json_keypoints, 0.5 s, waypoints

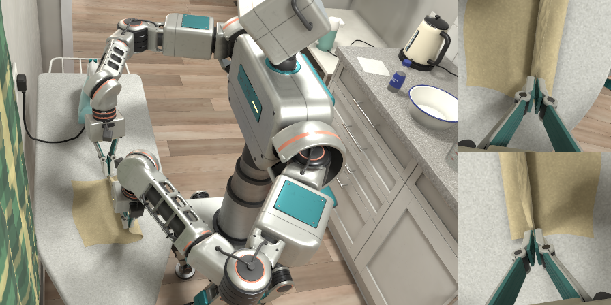R 524 18 924, -5 21 -98, 98 22 -1, 2. L 487 218 923, 2 -21 -98, -100 -8 0, 2. Camera 627 1007 1952, -32 -67 -67, -95 26 19
{"right": {"points": [530.0, -6.7, 1040.9, 513.0, 15.7, 923.7, 534.1, 20.4, 923.6]}, "left": {"points": [485.3, 242.9, 1040.7, 476.4, 217.0, 923.4, 497.9, 218.8, 923.3]}}

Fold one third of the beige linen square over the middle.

{"right": {"points": [533.8, -5.7, 1025.1, 500.0, 14.3, 907.9, 558.3, 24.3, 907.7]}, "left": {"points": [488.6, 243.4, 1025.0, 463.7, 214.0, 907.6, 522.0, 223.8, 907.6]}}
